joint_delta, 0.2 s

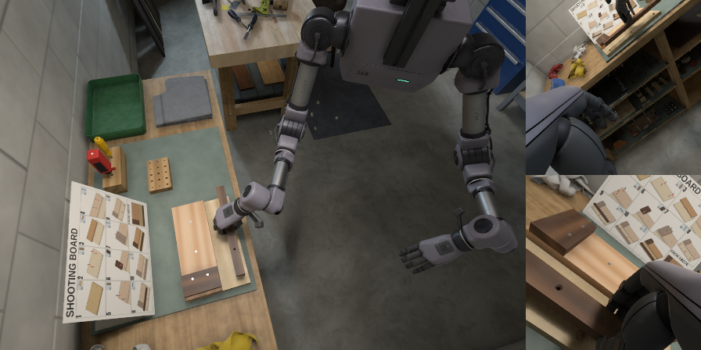R joints 16 4 77 -28 -74 62, 536 -387 81, -1 0 -100, 51 -86 -1, 26, tips 15 25 124, 22 65 126, 5 66 126, -12 66 121, -31 60 109. L joints 15 27 85 -121 84 117, 488 250 162, 0 0 -100, -47 88 0, 88, tips 15 5 124, 25 -98 126, 5 -98 125, -15 -99 122, -38 -94 107. Torso joints 779. Base. Camera 856 -208 1109, -49 -10 -87, -24 97 2

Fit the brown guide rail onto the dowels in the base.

R520480463482518510485t505537485i498478492m500488496r500496499l500500500 L500500499501500500501t501499500i500501500m500500500r500500500l499497499 B500500500
